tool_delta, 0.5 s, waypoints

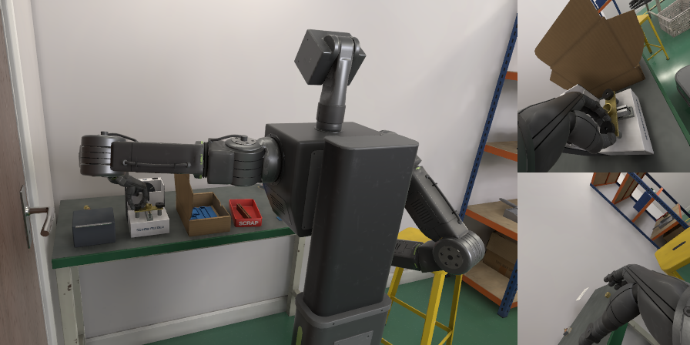R 327 563 1215, -64 -6 76, 77 -4 64, 81, tips 13 -10 103, 18 89 104, 3 90 105, -11 90 102, -24 88 86. L -356 555 1126, 0 100 0, -65 -1 -76, 16, tips 13 -25 104, 20 -54 105, 6 -55 105, -8 -35 48, -18 -35 43. Base. Camera 653, 3 34 94, 100 -8 0

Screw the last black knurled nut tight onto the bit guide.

R500500501i500500500r500500500 L500497501501500581485t498485495i499505498m499506497r500499499l500501500 B500500500
